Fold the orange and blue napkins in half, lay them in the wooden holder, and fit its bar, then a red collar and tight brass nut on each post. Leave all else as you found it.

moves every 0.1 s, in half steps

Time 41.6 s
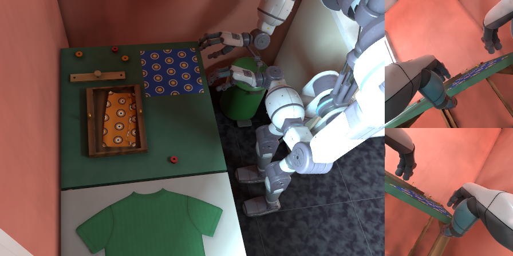C560 R552836544420559487442419491065t521515653i530600654m506601655e646732609 L560835498420558487558581509064t521485653i530400655m506399654e639798396

R458534498500500507500e494548475 L457534499499500506500
R452522495 L448522493
R448510493 L447510491
R458512494 L454512491
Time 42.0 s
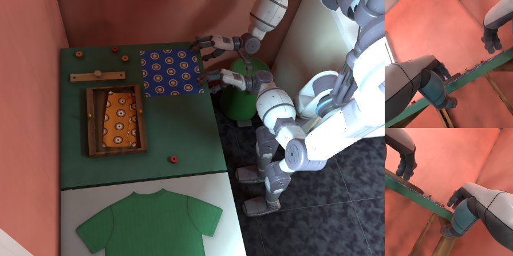C560 R542840543419557486444418491065t521515653i530600654m506601655e644740604 L549839497419557487556582509064t521485653i530400655m506399654e634797398

R471514495 L467514493
R481516496 L481516496
R492518498 L493518500
R497516499 L497518499
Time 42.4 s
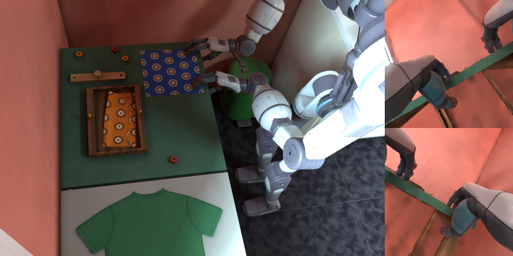C560 R538843542419557487444418491066t521515653i530601654m506601655e643744602 L545842496419557487556582509064t521485653i530400655m506399654e632797399

R500512500 L500512500
hold
hold
Ri499497500m500497499 Lm500502500
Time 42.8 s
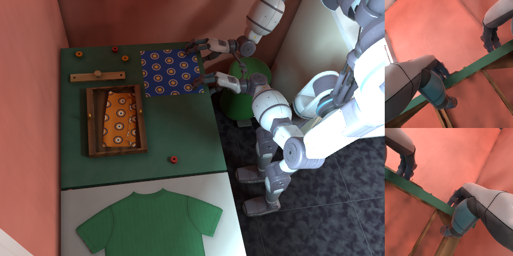C560 R539844542419556487444417491067t521515653i530603654m506603655e643745601 L546843496419557487556582509066t521485653i530398655m506397655e632797400

Rm500496499 Li500503500m500503500
Ri499496501 Le481496496
Ri500495501m500495500 Le465492494
Li500504500m500504500e459490495
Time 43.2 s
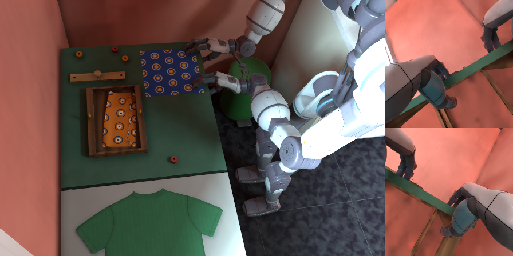C560 R539844542418556486444417491067t521515653i529603655m505603654e643745601 L546843496419557487556582509066t521485653i530398655m506397655e628796399

R501506502i500494500m501494500 L500504500i500504500e470492498
R507506503 L507506500m501504499e494500499
R517506504i500494500 L517506504i500504500m501504499e516506502
R525506505m500493499 L524506504i500505500m500505499
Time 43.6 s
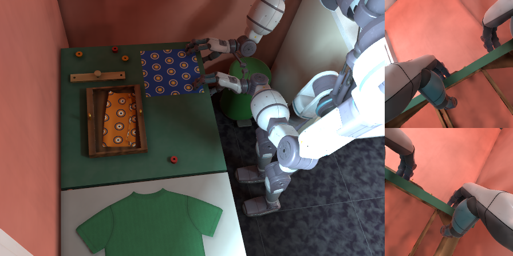C560 R540844543419557487444418491068t521515653i530603655m506604655e643745602 L547843496419557487556582509068t521485653i530396655m506396655e626796399

R531504504i500492499 L529504505i499507500m500507499
R531504504 L531504504m500508499
R531504504i500492499m500491498 L529504505i499508500m500509499
R532506506 L528504503
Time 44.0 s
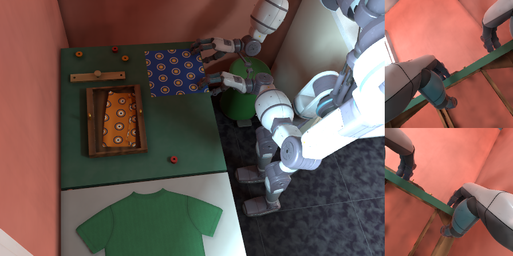C560 R545843543419557487444418491067t521515653i530602654m506603655e645743603 L553843497419557487556582509067t521485653i529397655m506396655e629797399

R530506507i500492500m500491499 L529504505i500508499m500510498
R530506507m500491499 L531504504i500509499
R532506506m500490499 L529504505m500510498
R532506506 L529506505
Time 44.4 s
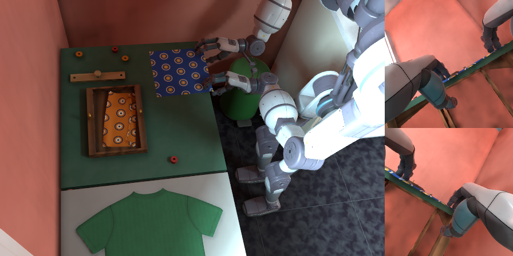C560 R550843544419557487444418491067t521515653i530602655m506603655e646741604 L557843498419557487556582509066t521485653i529398655m506398654e632797399

R527506504i500491499m500489498 L525506505m500510499
R517506504 L517506504i501509499
hold
Lm500511498
hold
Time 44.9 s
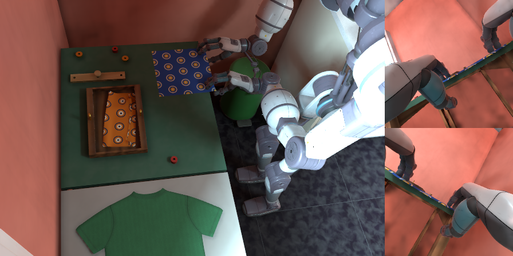C560 R553843544419557487444418491066t521515653i530601655m506602655e647741604 L560843498419557487556582509065t521485653i530399654m506398655e634798400

Rm501489497 L507506500m500511498
R507496503 L504496500
R504486502 L502484499m500512498
R493480500m500491499 L492480498i500507500m500510498e487498491
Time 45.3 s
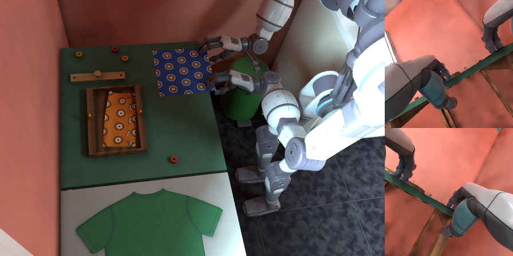C560 R553842545419557487443418491058t521515653i530594654m507593652e647739605 L560841498419557487557582509057t521485653i530406654m506407653e634798399

R481482496i500498500m500496500 L481482496i500502501m500504499
R472488494i500505501m499506502 L472488494i500495501m500495501
R472496494t500502500i500500501m499501502 L472496494t500499500i500501500m500499501
R481498496t500505500i500496500m500497501 L479498497t500495500i500505500m500503501
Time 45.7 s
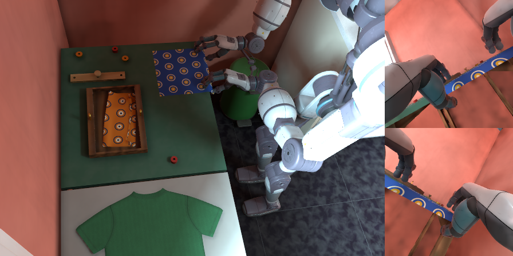C560 R547839543419557487443418491058t521516653i530595655m506594654e645738606 L554839497419557487556582509057t521484653i530406655m506407654e630797397

R489496498t500506500m500496500 L487498499t500494500i499505500m500504501
R497496499t500506500i500494500m500495500 L497496499t500494500i500505500m500504501
R501496502t500505500i500495500m500495500 L502496499t500495500i500505500m500504500
R504496502t500504500i500495500 L506496501t500495500i500505500m500505500
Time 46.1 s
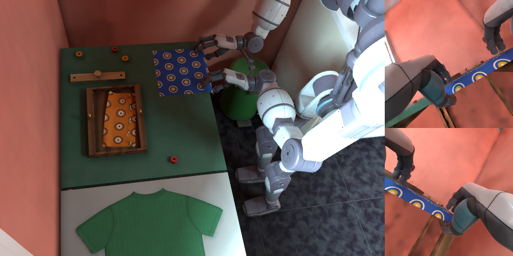C560 R547838543419557487443418491044t522523653i530588655m506587654e644738606 L553838497419557487556582509043t521477653i530413655m506412655e630797397

R506496501t500504500i500495500m500495500 L506496501t500495500i500505500m500505500
R507496500t500504500i500495500m500495500 L507496503t500495500i500505500m500505500
R507496500t500504500i500495500m500495500 L506496501t500495500i500505500m500505500
R506496501t500505500i500495500m500495500 L507496500t500495500i500505500m500505500
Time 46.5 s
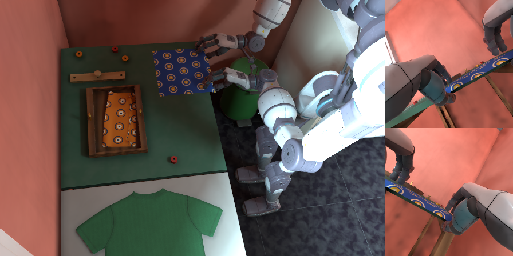C560 R548837544419557487443418491033t522527653i530581655m506581654e644736607 L554837497419557487556582509031t521471653i530419655m506419655e630797397

R506496501t500505500i500495500m500495500 L507496500t500495500i500505500m500505500
R506496501t499505500i500495500m500495500 L506496501t500495500i500505500m500505500
R506496501t499505500i500495500m500495500 L506496501t500494500i500505500m500505500
R506496501t500505500i500495500m500495500 L506496501t500494500i500505500m500505500
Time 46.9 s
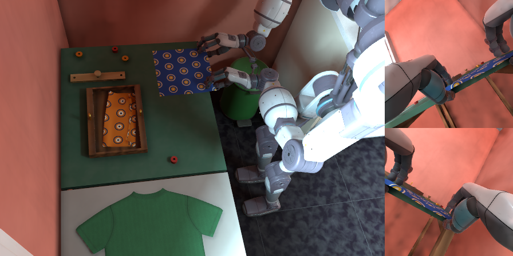C560 R549836544419557487443418491021t521534653i530575655m506575654e645735607 L556836497419557487557582509018t522464654i530425655m506425655e631797396

R506494501t500505500i500495500m500495500 L506496501t500494500i500505500m500505500
R506494501t500505500i500495500m500495500 L506494501t500494500i500506500m500505500
R506496501t500505500i500494500m500495500 L507496500t500494500i500506500m500505500
R506496501t500505500i500494500m500495500 L507496500t500494500i500506500m500506500
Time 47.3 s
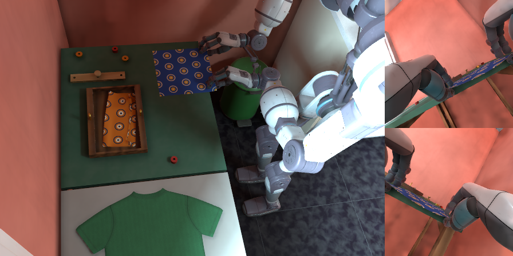C560 R550835544419557487443418491008t522540653i530569655m506568655e645734608 L557834497419557487557582509004t522457654i530432655m506432655e631797396

R507496500t500505500i500494500m500495500 L507496500t500494500i500506500m500506500
R507496500t500505500i500494500m500495500 L508494502t500494499i500506499m500506499
R508496502t500505500i500494499m500495500 L508496502t500494500i500505499m500505500
R507494503t500505500m500496500 L506496501t500494500m500503500
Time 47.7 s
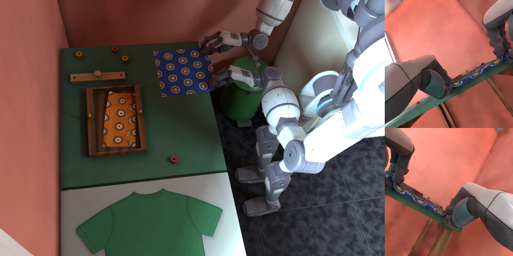C560 R551834544419558487443418491000t521544654i530563655m506563655e645733609 L559833498419557487557582509000t522453654i530435656m506438655e632797396

R506496501t500506500 L506496501t501487496i499511496m500503498e496498500
R504496500t500503499m500499499 L506496501t503472488i498521491m501509495
R504496500t501516495i499489496m500494497 L506496501t505460480i498529486m501513492
Rt503529489i499480492m501490495 L504498500t505461481m501512493
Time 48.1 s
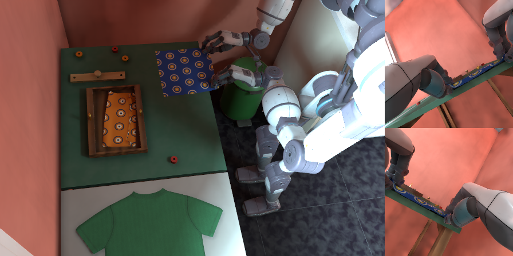C560 R552833544419557487443418491000t520545654i529563655m505561655e645731609 L560832498419557487557582509000t520450653i532438655m507440654e632797396

R501498502t505540482i498473487m501487493 L502496499i495526487
hold
R498498501
R500492500 L500494500
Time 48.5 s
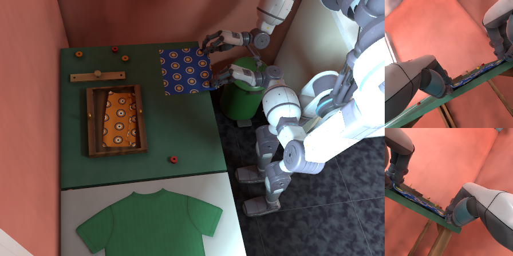C560 R552832544419557487443418491000t518548653i530559654m504559654e645731609 L560832498419557487557582509000t520450653i531438655m506440653e632797395

R501484502 L500484500t506463482
R501478502 L500478500
R500476500 L500476500
R500478500 L499478498
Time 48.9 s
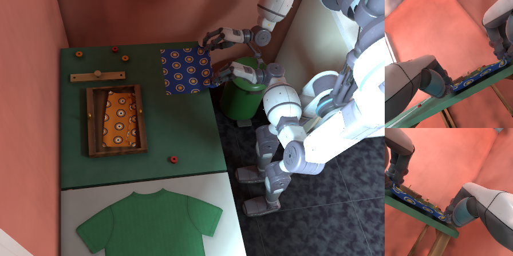C560 R552827544419558487443418491000t518548653i530559654m504559654e644727611 L560827498419557487557582509000t520450653i531438655m506440653e632797395

R500482500 L499482498
R501490502 L502490499
hold
L500500500
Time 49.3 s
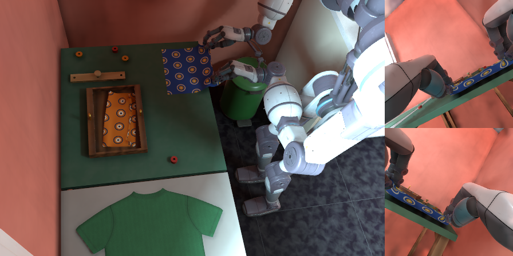C560 R552826544419557487443418491000t518548653i530559654m504559654e643725612 L560825498419557487557582509000t520450653i531438655m506440653e632797394

hold
L499498498
R496490500 L497488499
R493476500 L492474498502500499500e487498494
R487458499501500497500 L486458497e483496492
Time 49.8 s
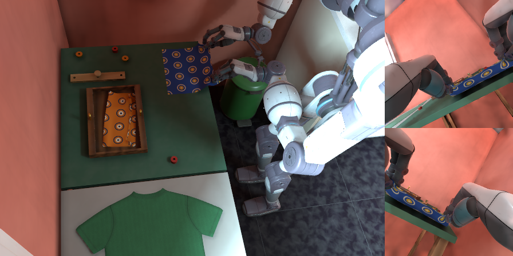C560 R552823544419557486443418491000t518548653i530559654m504559654e642723613 L559823498419557487557582509000t520450653i531438655m506440653e630797394

R484448498 L482448495501500497500e484496489
R475434495501500497500 L475432495500500496500e481494489
R470426493502500496500 L469424492500500496500e476494489
R459418488502500496500 L460416485500498496500e471492488
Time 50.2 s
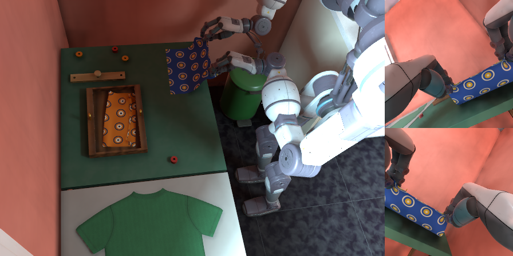C560 R547810543421560487441420490000t518548653i530559654m504559654e634710617 L554809497421560487559580509000t520450653i531437655m506440653e626796391

R453418485501500494500 L452418481501498494500e467490486
R445422481501500494500 L444420479501500494500e461486484
R440426477501500494500 L441424474501500494500e460486483
R438430471500500493500 L437428469501500494500e460486483
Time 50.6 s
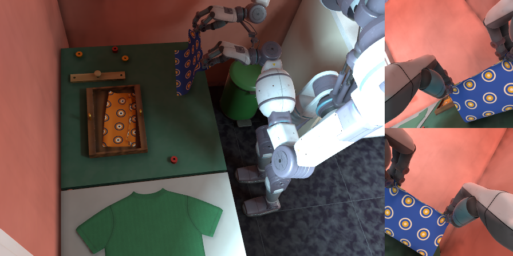C560 R536794539424563488437423490000t518548653i530559654m504559654e623695618 L543792493424563488563577510000t520450653i531437655m506440653e618793388

R438430466500500493500 L435430466502500492500e462484482
R436434460502500492500 L434432459502500492500e460482478
R436440453502500489500 L435438451502500489500e461480473
R438448445503500486500 L437448443503500486500e466482465
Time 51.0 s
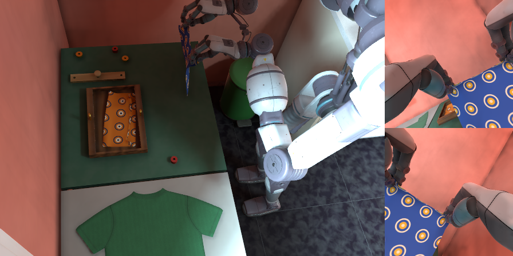C560 R523780531428569488432427489000t518549653i530559654m504560654e617688618 L530779485428569489568572511000t520450653i531437655m506440654e610790383

R440452436502500484500 L436450434503500486500e468480461
R441458431502500484500 L440458429502500484500e473480458
R442458428502500484500 L441460426502498484500e472478456
R441460426502498484500e515636471 L441462424504498483500e472476456
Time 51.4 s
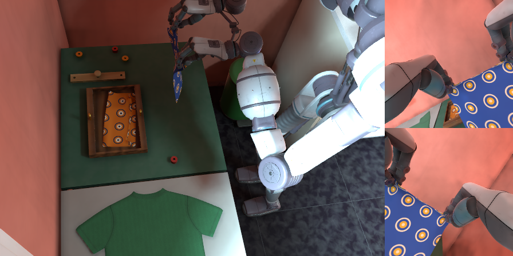C560 R510771517437577491424436488000t518549653i530559654m504560654e620703617 L517769470437577490576564512000t520450653i531437655m506440654e604785375

R441462424502498484500e500654455 L441466424503500482500e474476455
R442466421501498483500e477660439 L442468421503500482500e475474454
R443468418502500484500e455654419 L443470418502500484500e477472453
R444472417502500484500e440650403 L445474419503500486500e479472452
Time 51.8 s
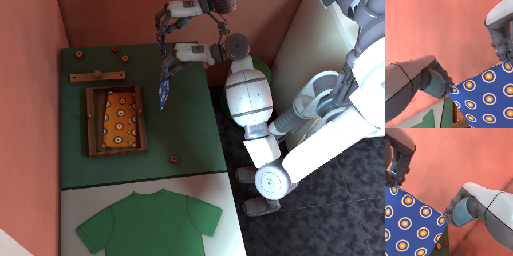C560 R500765503446583491418445487000t518549653i530559654m504560654e616735605 L507763456446583491582555513000t520449653i531437655m506440654e599780365

R445476419502498484500e429628396 L446476420502498484500e480472454
R442478421503498486500e410588401 L442478421502498484500e477470457
R437478424503500486500 L437480424503500486500e477468460
R433486433503500486500 L433488433505500485500e476470466
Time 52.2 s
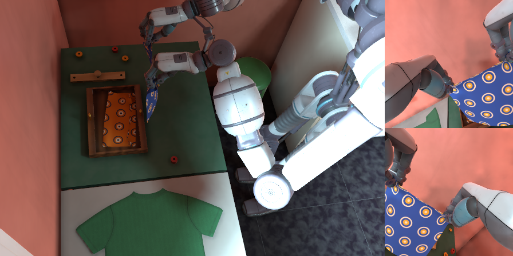C560 R487760485457590493411456486000t518549653i530559654m503560654e597755584 L494758438456589493588545514000t520449653i531437655m506440654e594773356

R434488442501500487500 L433492441503500486500
R440490455501500490500 L438492455502500489500
R450496466502500492500 L448500467502500492500
R461498480501500494500t508535483 L462500477501500494500
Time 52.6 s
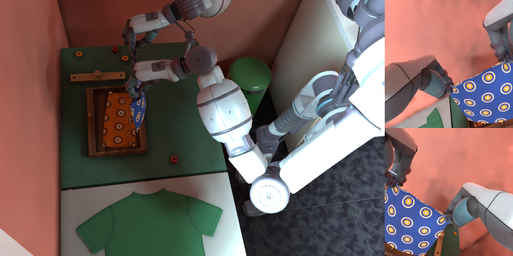C560 R475759474464593494408464485000t518549653i530559654m503560654e581758570 L482757428464593495592536515000t520449653i531437655m506440654e589768353

R472498487500500496500 L471500485500500496500
R484500494 L482500490
hold
hold
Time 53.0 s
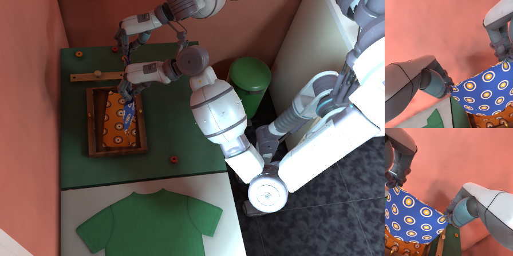C560 R471758472466594494407466485000t518550652i530559654m503560654e577758567 L477756426466594494593534515000t520449653i531437655m506440654e587767353

hold
hold
hold
R498502501 L500502500
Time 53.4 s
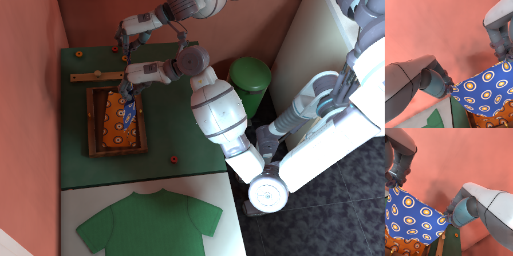C560 R471758472466594494407466485000t518550652i530559654m503560654e577758567 L478757426466594494593535515000t520449653i531437655m506440654e587767353

L502504499
R499502503
hold
L499500498
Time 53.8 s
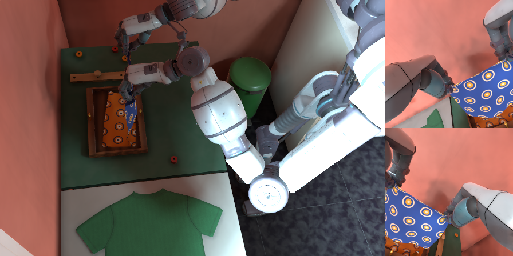C560 R471759473466594494407466485000t518550652i530559654m503560654e577758567 L478757426466594494593535515000t520449653i531437655m506440654e587767353

R500500500
hold
hold
R500508500 L500508500
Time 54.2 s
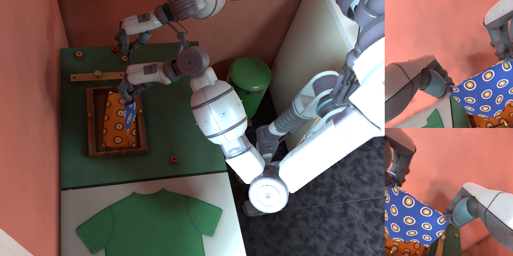C560 R471759473466594494407466485000t518550652i530559654m503560654e577758567 L478757426466594494593535515000t520449653i531437655m506440654e587767353

R498522501 L500522500
R497538499 L497538499e513508494
R497546499 L496546498e516510495
R497552499 L496550498e521512496
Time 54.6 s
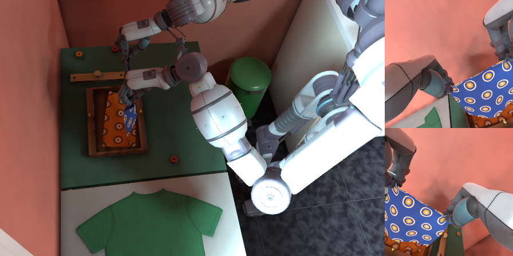C560 R470767472466594494407466485000t518550652i530559654m503560654e580760567 L477765426466594494593534515000t520449653i531437655m506440654e590769352

R497554499 L497554499e522516498
R494548499 L494550499e518512498
R490544499 L491546497
R482534497 L483534496
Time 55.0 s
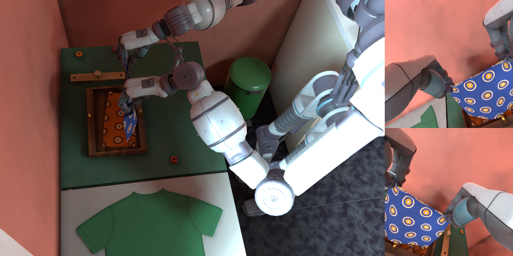C560 R469776472466594494407466485000t518550652i530559654m503560654e583763566 L476774426466594494593535515000t520449653i531437655m506440654e594771352

R479530497 L479530497
R476530496 L476528496
R473528496e491502489 L472528494
R471530495 L470530493
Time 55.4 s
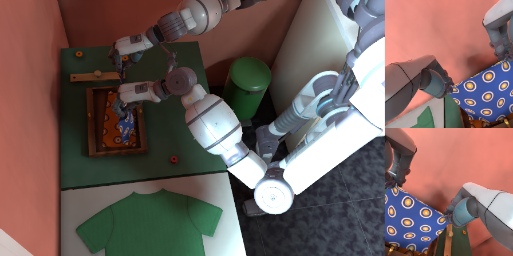C560 R463783471466594494407466485000t518550652i530559654m503560654e582764563 L470781425466594494593534515000t520449653i531437655m506440654e593772353

R469530496 L470530493
R469532496 L470532493
R468530494 L468530494e492496505
R468530494 L468532494e490496506
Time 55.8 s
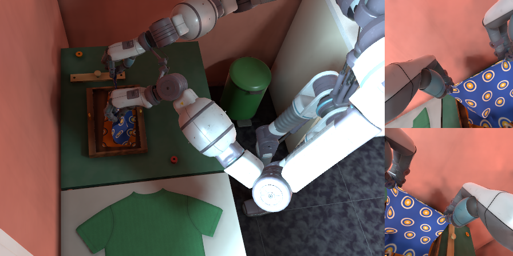C560 R458789470467594494407466485000t518550652i530559654m503560654e580766559 L464787424466594494593534515000t520449653i531437655m506440654e592772355

R469530496 L468530494e491498508
R471532495 L471532495e492500510
R469532496 L471530495e490498511
R468530494 L468530494e490496511
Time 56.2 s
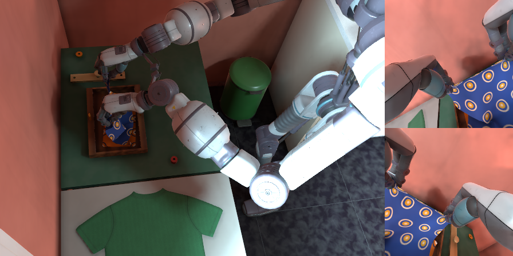C560 R450796469466594494407466485000t518550652i530559654m503560654e577767555 L457795423466594494593534515000t520449653i531437655m506440654e590771357

R471532495 L468532494e489496512
R470532493 L468532494
R469532496 L469532496
R469530496 L471530495
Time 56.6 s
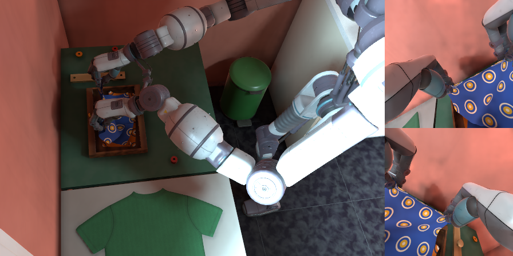C560 R443803468467594494407466485000t518550652i530559654m503560654e575768550 L450801422466594494593534515000t520449653i531437655m506440654e588770360

R469530496 L471530495
R475526497 L473526496
R479520497 L479520497
R487512499 L489512498
